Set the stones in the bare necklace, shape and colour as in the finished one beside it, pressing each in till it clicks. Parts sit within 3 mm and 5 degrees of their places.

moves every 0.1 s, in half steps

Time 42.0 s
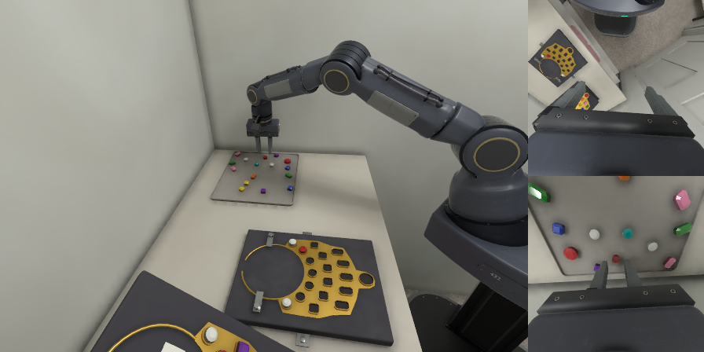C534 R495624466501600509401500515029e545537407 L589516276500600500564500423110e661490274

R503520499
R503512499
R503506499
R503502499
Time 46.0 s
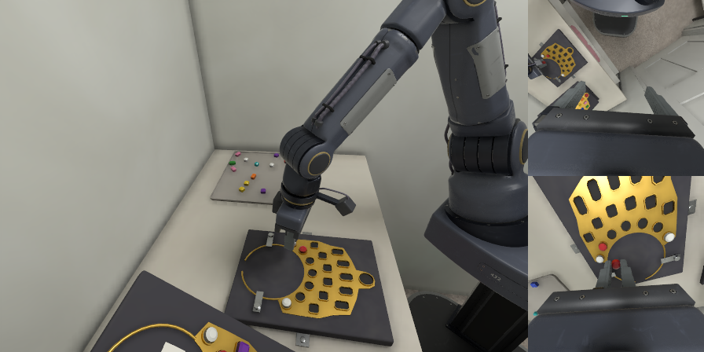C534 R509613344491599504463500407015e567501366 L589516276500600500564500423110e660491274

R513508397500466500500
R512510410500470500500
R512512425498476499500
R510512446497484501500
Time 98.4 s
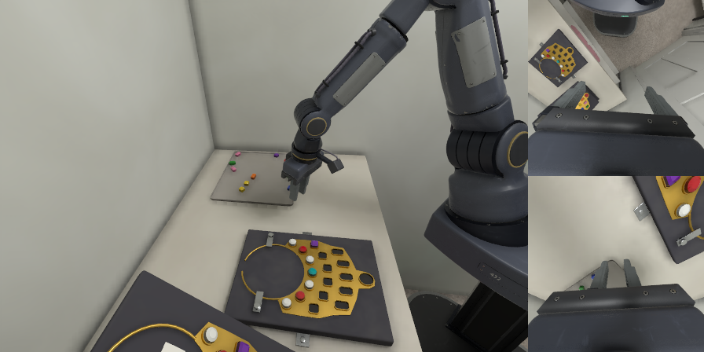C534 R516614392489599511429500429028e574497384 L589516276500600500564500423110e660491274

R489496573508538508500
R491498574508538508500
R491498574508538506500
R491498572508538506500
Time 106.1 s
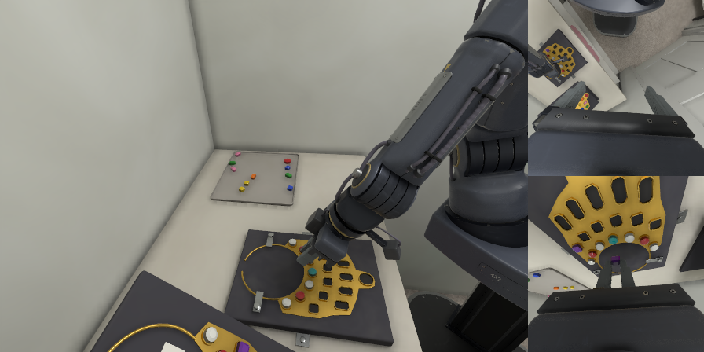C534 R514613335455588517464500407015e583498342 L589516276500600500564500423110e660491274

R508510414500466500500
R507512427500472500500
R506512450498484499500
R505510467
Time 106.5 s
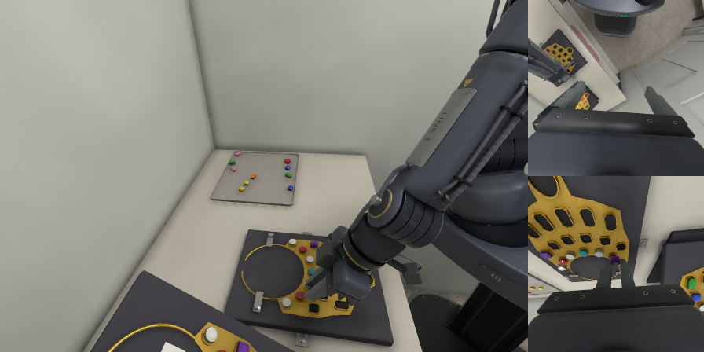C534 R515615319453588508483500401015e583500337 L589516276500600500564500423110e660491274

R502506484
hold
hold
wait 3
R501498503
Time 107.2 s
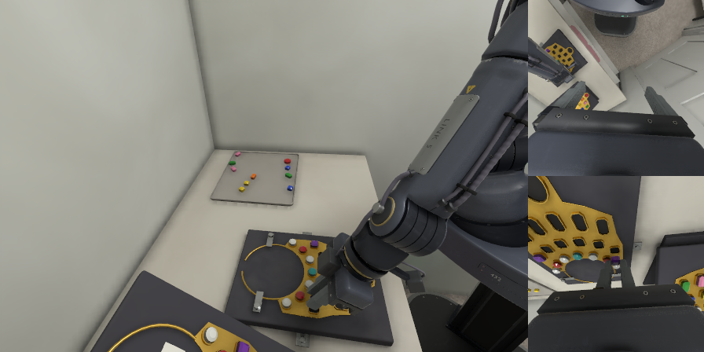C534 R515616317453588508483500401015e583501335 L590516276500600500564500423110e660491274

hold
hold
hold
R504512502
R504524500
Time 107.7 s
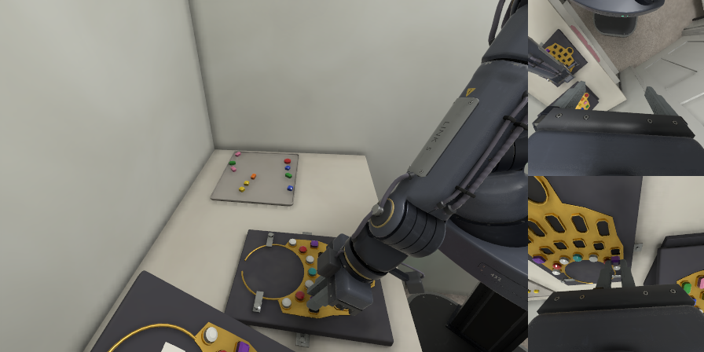C534 R516618317453588508483500401015e583501334 L590516276500600500564500423110e660491274

R504524502
R502516501
R501514503
R499514502
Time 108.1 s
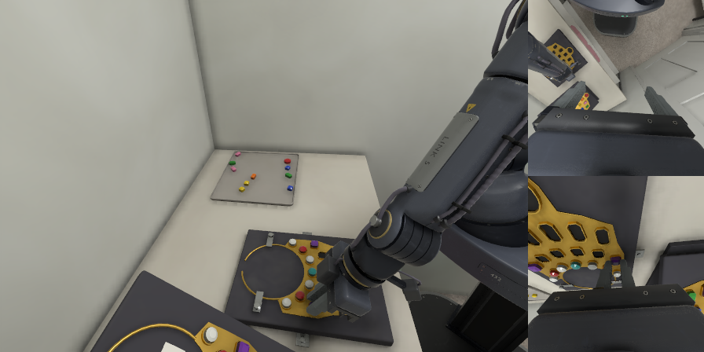C534 R516622317453588508483499401015e582504330 L590516276500600500564500423110e660491274

R499518502
R498524504
R498524504
R498524504501500498500
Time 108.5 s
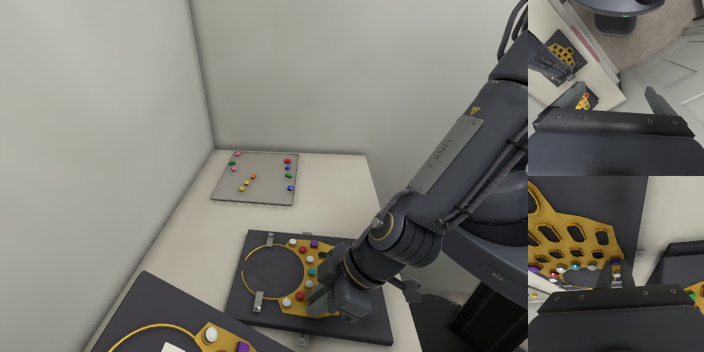C534 R516622317452587508483500401015e582505328 L590516276500600500564500423110e660490274

hold
hold
R501512503e488504502
R502500501
R504498502
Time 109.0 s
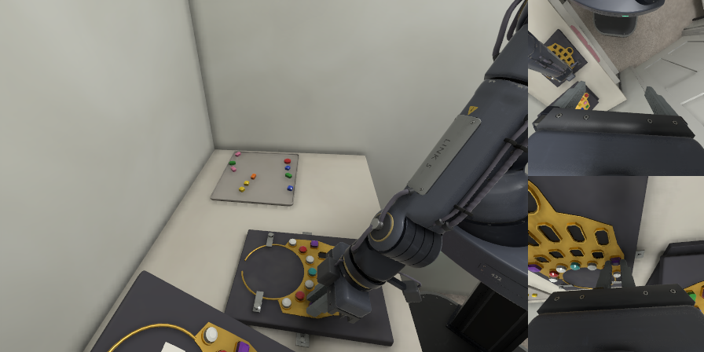C534 R516622317452588508483500401015e582505330 L589516276500600500564500423110e660491274

R504496502
hold
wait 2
R502498501
R502500501500500500510
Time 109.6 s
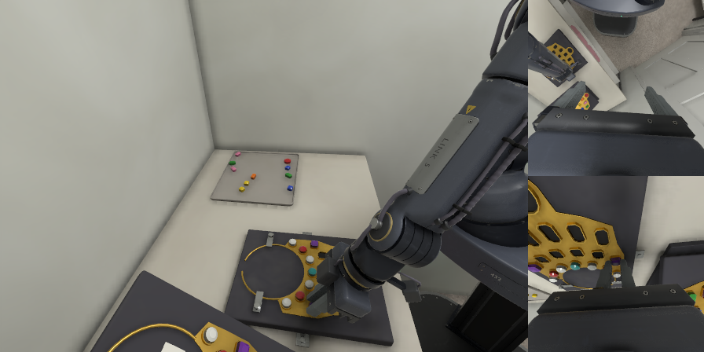C534 R516622317453588508483500401015e582504330 L590516276500600500564500423110e661490274

hold
hold
hold
hold
hold
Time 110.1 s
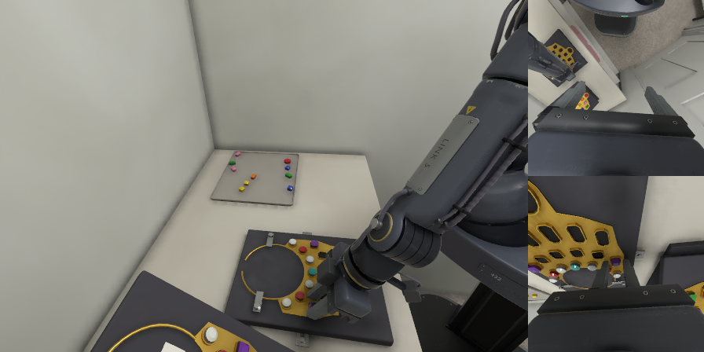C534 R516622317453588508483500401025e582505330 L590516276500600500564500423110e661490274

R502486501
R502474505
R501468529499500497500
R501468555500502496500
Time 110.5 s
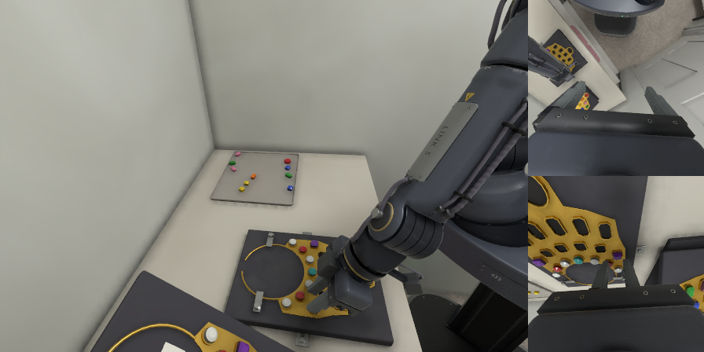C534 R516618319453588508483500401025e582501335 L590516276500600500564500423110e661490274

R500474582498506490500
R500484600497508486503
R500490608498508484500
R500494608496508483500
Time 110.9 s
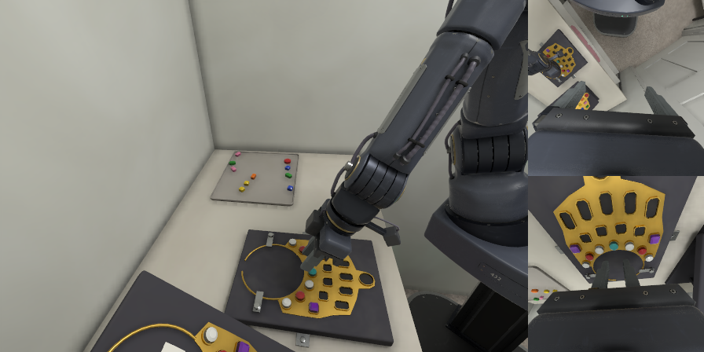C534 R515614339462592508478500402028e578496355 L589516276500600500564500423110e661490274

R501496611496508483500
R501498607495508485500
R501500607495508485500
R500502608495508485500
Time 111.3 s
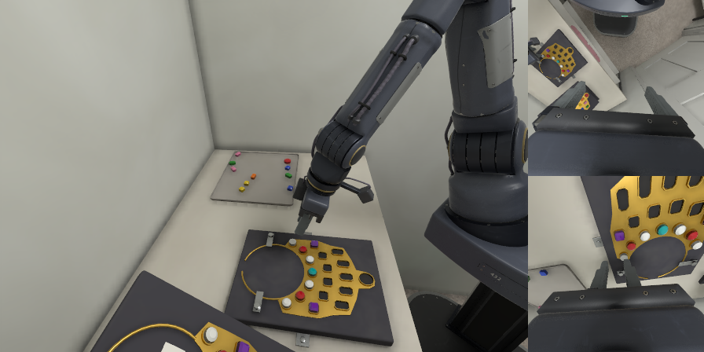C534 R515614363474596507472499404028e576495375 L589516276500600500564500423110e661490274

R501504607495508485500
R502504605495506485500
R502506609496508483500
R500506608495508485500
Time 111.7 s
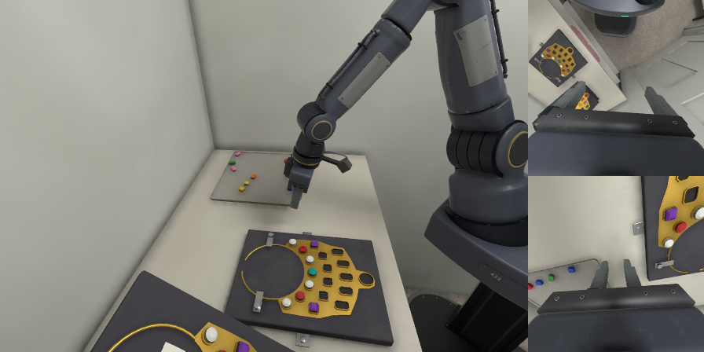C534 R515615386486599504467499406028e574497385 L589516276500600500564500423110e660490274

R501510607495506485500
R502512605495506485500
R503514592496506488500
R501514574498506490500
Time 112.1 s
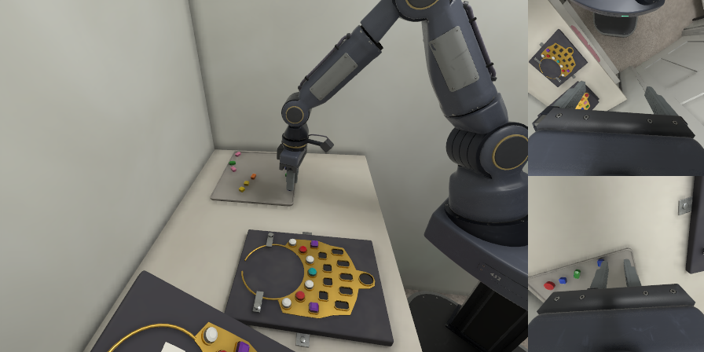C534 R515618408496600501462499408028e568502391 L589516277500600500564500423110e660490274

R502514553499504493500
R501514533
R502506516500500500500
R502500505
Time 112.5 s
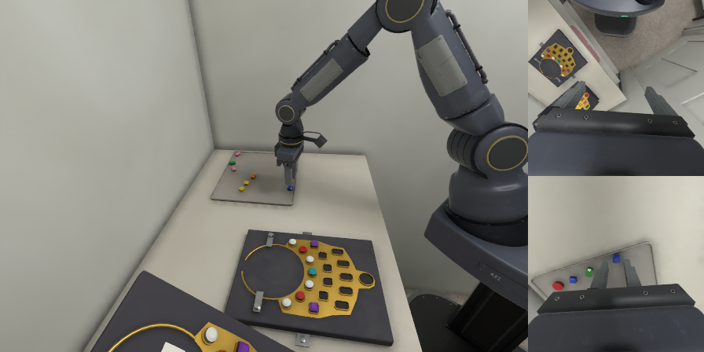C534 R514621416500600500460500408028e565506394 L589516277500600500564500423110e660490274

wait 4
R503498499
hold
hold
hold
R501510498500502500500
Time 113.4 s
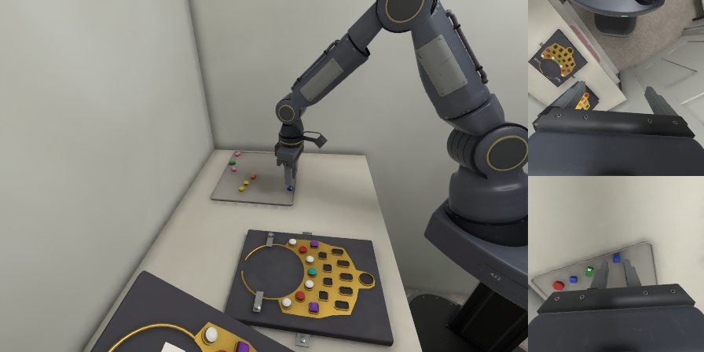C534 R514621416500600500460500408028e565506394 L589516277500600500564500423110e660490274

R501524498500504500500
R501526498500504500500
R503520499
R503512499
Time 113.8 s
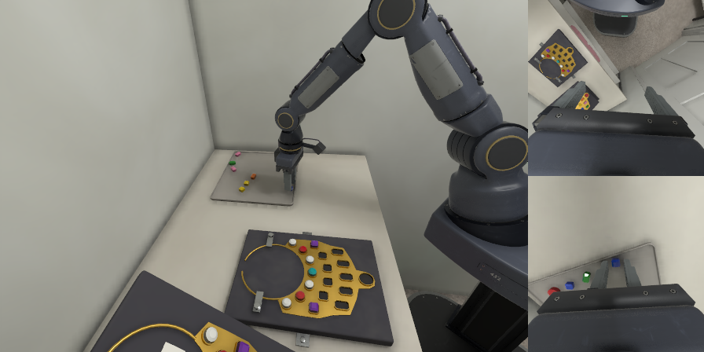C534 R514626416500600500458500409028e561508394 L589516277500600500564500423110e660490274

R504506500
hold
R502500501
R502498501500500500472
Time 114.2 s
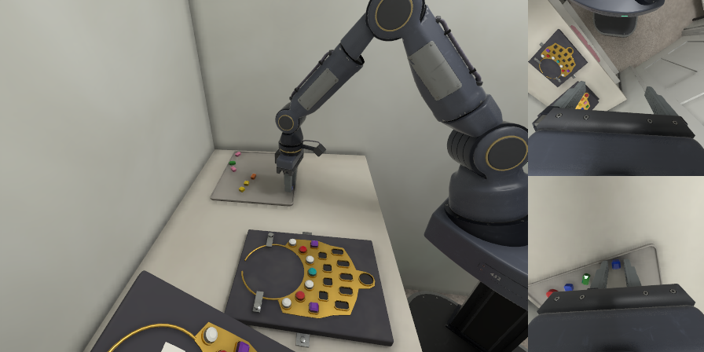C534 R514627416500600500458500409028e561509394 L589516277500600500564500423110e661490274

hold
hold
R503498499
hold
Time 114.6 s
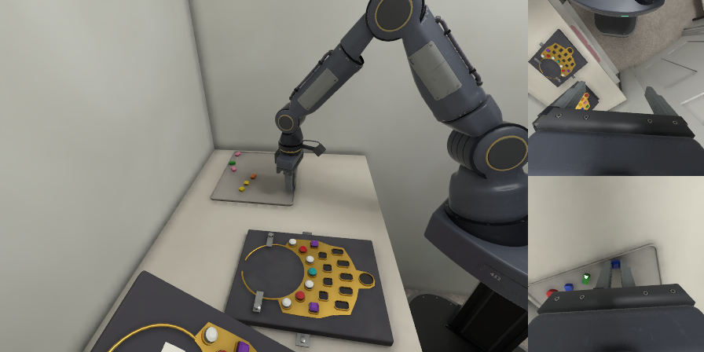C534 R514627416500600500458500409015e561509394 L589516277500600500564500423110e661490274

hold
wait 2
R503486499
R502472496
R506458481500498500500
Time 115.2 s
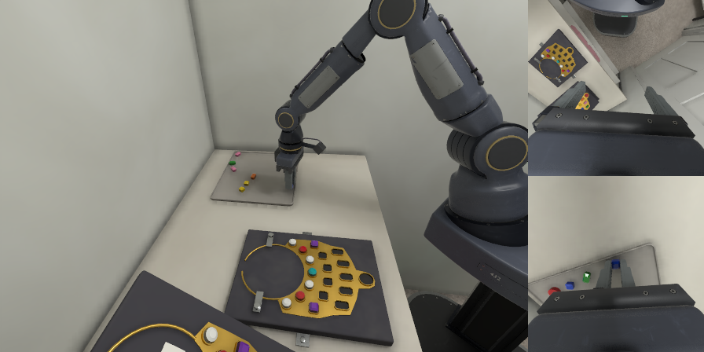C534 R514624416500600500458500409015e562507394 L589516277500600500564500423110e660490274

R509452463500496500500
R514454434500492500500
R518462414500490500500
R521472403500490500500
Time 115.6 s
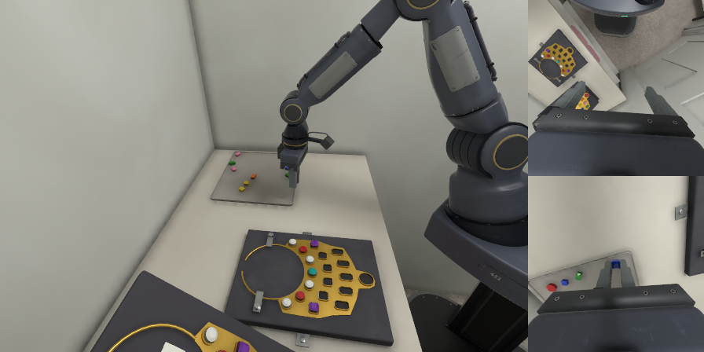C534 R517615403500600500463500407015e570501390 L589516276500600500564500423110e660490274

R521480398500488500500
R521486398500488500500
R519490397498488499500
R521494398498490499500
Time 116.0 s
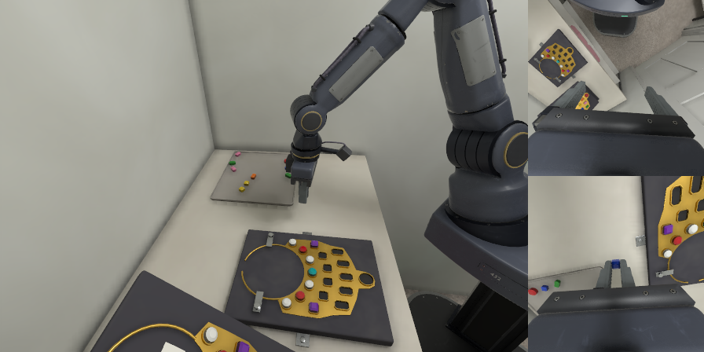C534 R521612381500600500471500404015e575497386 L589516276500600500564500423110e660490274

R521498398500490500500
R520502400500488500500
R519506402500488500500
R519512413500490500500
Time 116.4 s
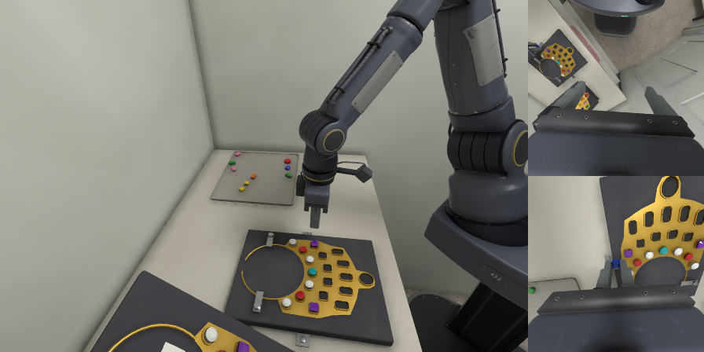C534 R524613359500600501479501402015e574497380 L589516276500600500564500423110e660490274

R517516427497492501500
R512516451
R507514473500498500500
R504508486
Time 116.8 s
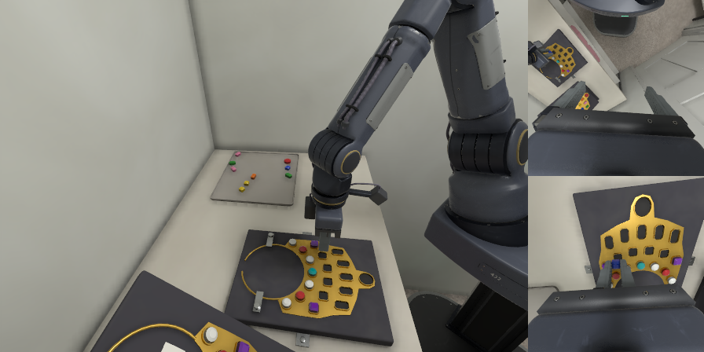C534 R527617347500600500483500401015e570498374 L589516276500600500564500423110e660490274

R502502496
hold
hold
hold
hold
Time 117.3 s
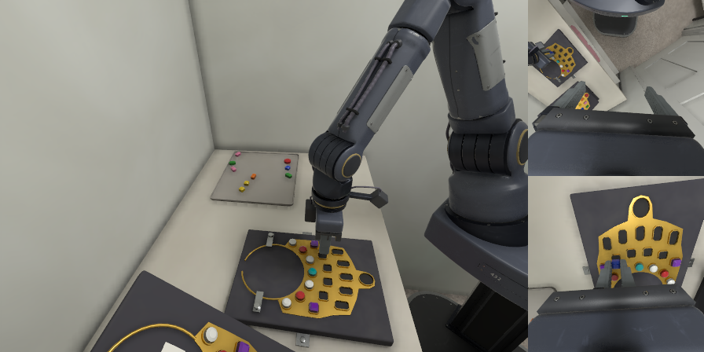C534 R527617347500600500483500401015e570498374 L589516276500600500564500423110e661490274

R502510501
R502522501
R502522501
R500516500
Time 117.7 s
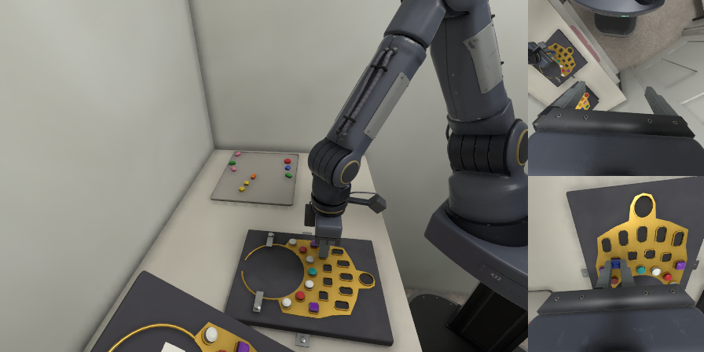C534 R527621347500600500483500401015e568500372 L589516276500600500564500423110e660490274

R502514501
R502514501
R502518501
R502526501
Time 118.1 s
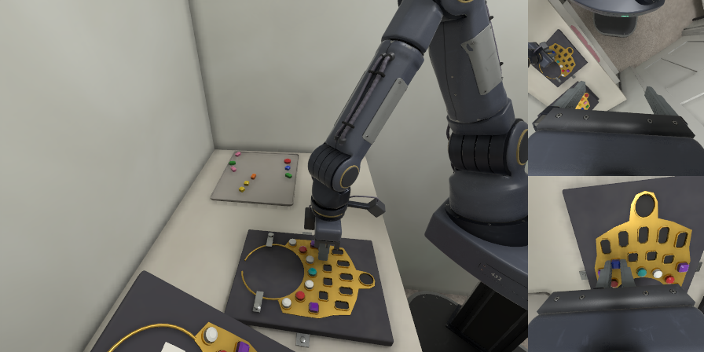C534 R527623347500600500483500401015e566501371 L590516276500600500564500423110e661490274

R502524501
hold
R502520501500500500500
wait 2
R502510501
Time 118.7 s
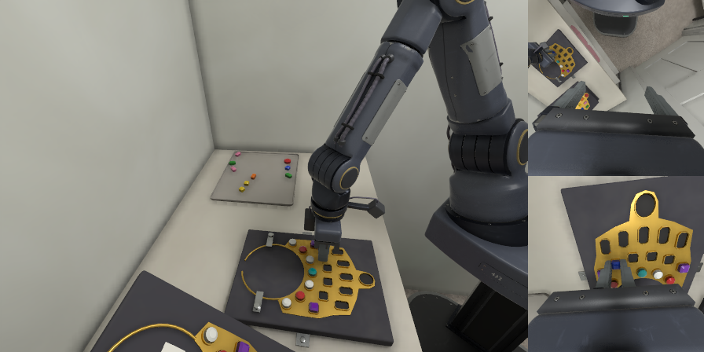C534 R527623347500600500483500401015e566501371 L590516276500600500564500423110e660490274

R504500502
R502496501
R502494501
hold
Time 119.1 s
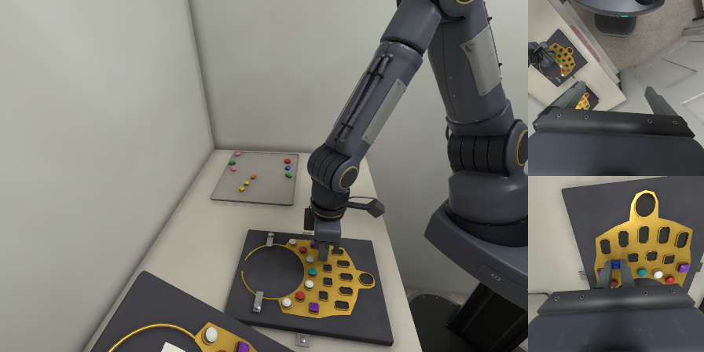C534 R527623347500600500483500401015e566501371 L589516276500600500564500423110e660491274

hold
hold
R502492501
R502484501
R502480501
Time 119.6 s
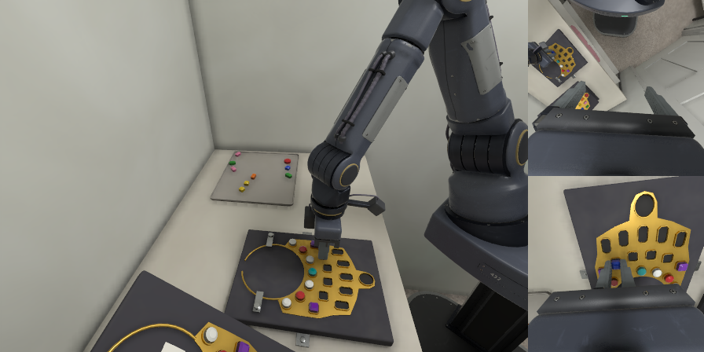C534 R527621347500600500483500401015e567500372 L589516276500600500564500423110e660490274

R502482501
R503484499
R503486499
R502488501
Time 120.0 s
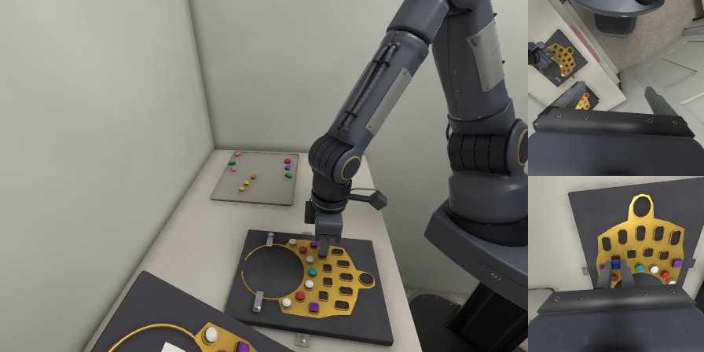C534 R527618347500600500483500401015e569499373 L589516276500600500564500423110e660490274

R502492501
hold
hold
hold
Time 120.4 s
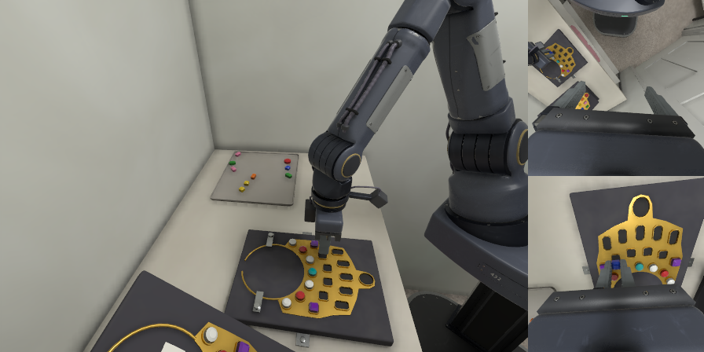C534 R527617347500600500483500401015e570498373 L589516276500600500564500423110e660490274

R502512501
R502524501
R504526502
R502518501
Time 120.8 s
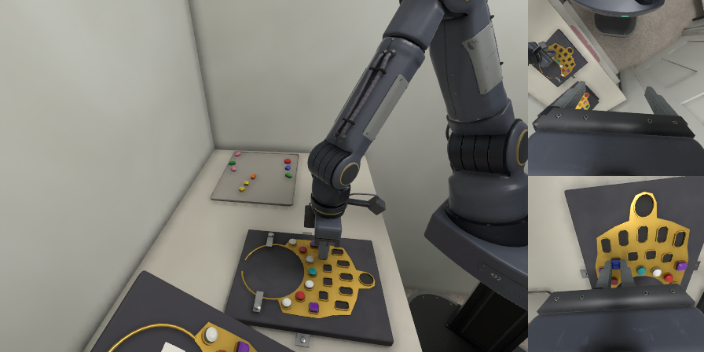C534 R527622347500600500483500401015e567500372 L589516276500600500564500423110e660490274

R502510501
R503506499500500500510
R503502499500500500506
R502500501
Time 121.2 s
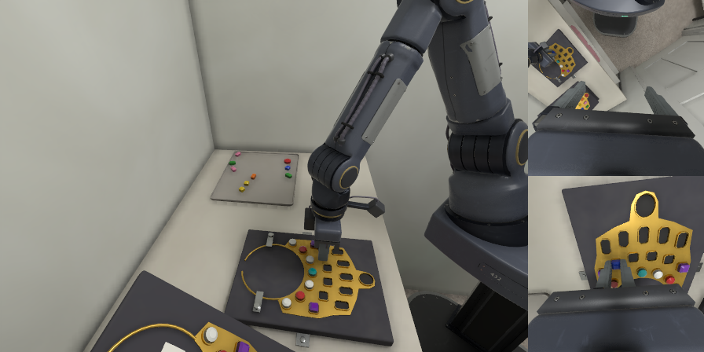C534 R527623347500600500483500401016e566501371 L589516276500600500564500423110e661490274

hold
hold
hold
hold
R503496499
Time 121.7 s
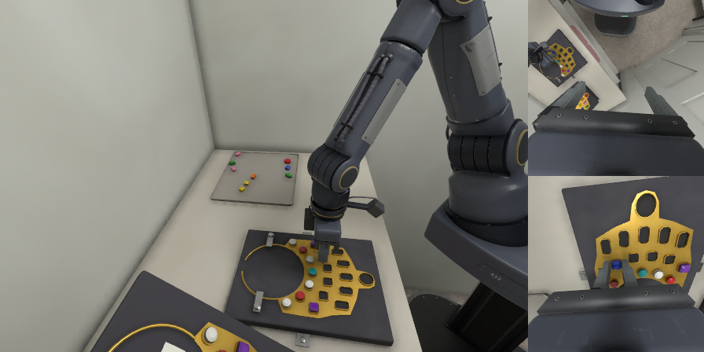C534 R527623347500600500483500401021e566501371 L589516276500600500564500423110e660490274

R502494501500500500479
R502494501
hold
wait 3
R502504501
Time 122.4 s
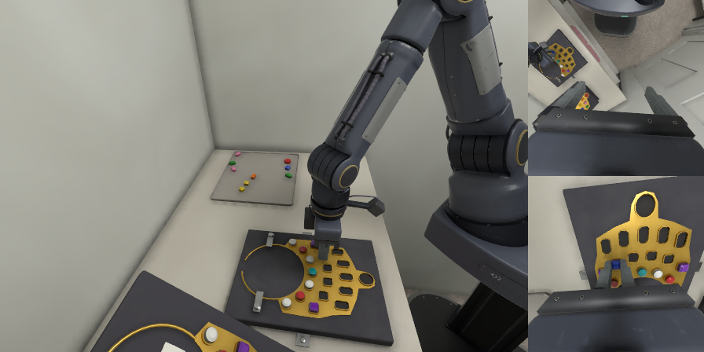C534 R527622347500600500483500401015e566501371 L589516276500600500564500423110e661490274

R502512501
R502518501
R502524501
R502526501
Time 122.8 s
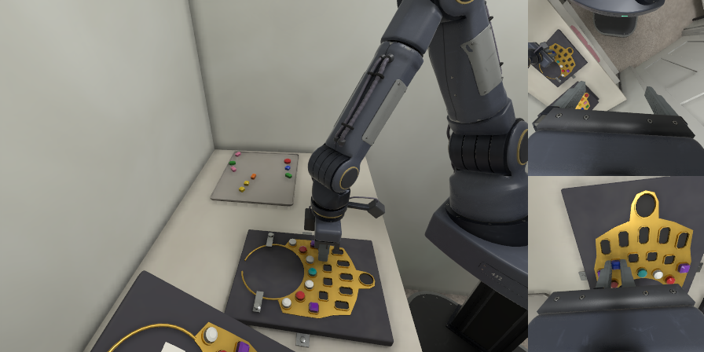C534 R527623347500600500483500401015e565501371 L590516276500600500564500423110e661490274

hold
hold
hold
R502514501
R502502501
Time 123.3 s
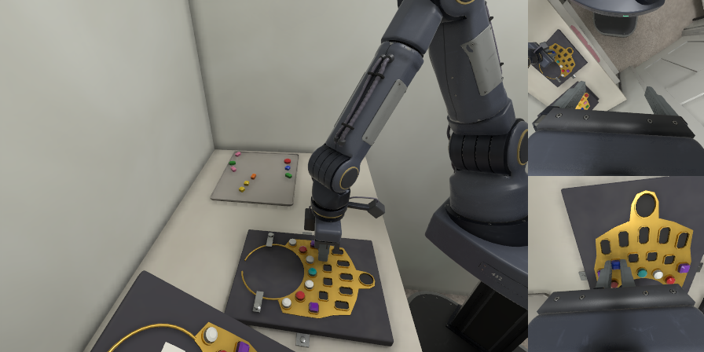C534 R527623347500600500483500401015e566501371 L590516276500600500564500423110e660490274

R502498501
R502496501
hold
hold
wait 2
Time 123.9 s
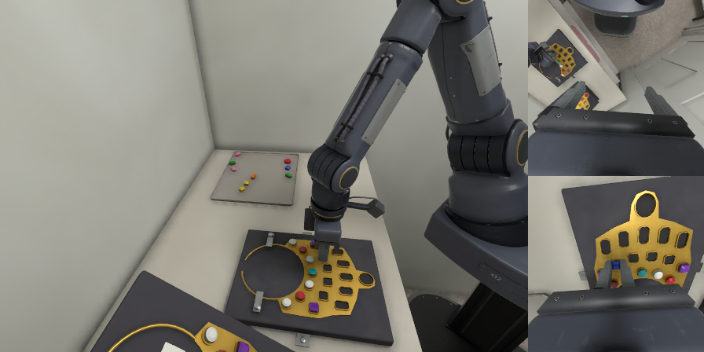C534 R527623347500600500483500401015e566501371 L589516276500600500564500423110e660490274

R502498501
R502500501500500500510
R502500501500500500508
hold
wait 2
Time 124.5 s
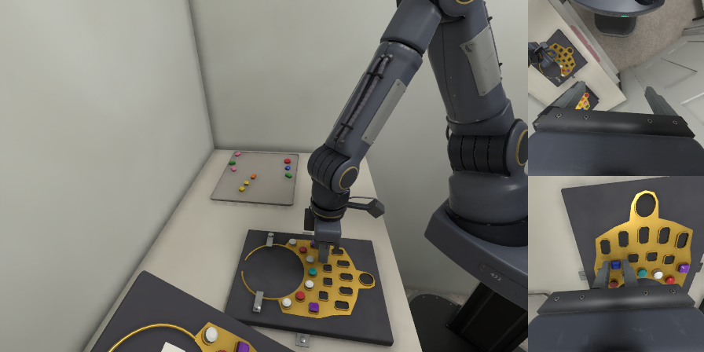C534 R527623347500600500483500401022e566501371 L589516276500600500564500423110e661490274

hold
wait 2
R502488501
R502476505
R498468525
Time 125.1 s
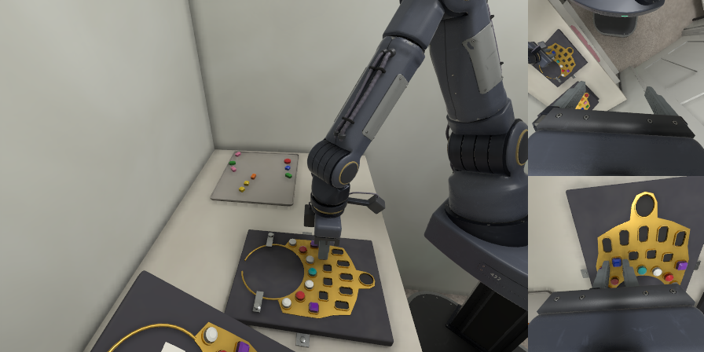C534 R527620348500600500483500401023e567500372 L589516276500600500564500423110e660490274

R496466552500504500500
R492472581500508500500
R491482598500510500505
R488488606500512500500
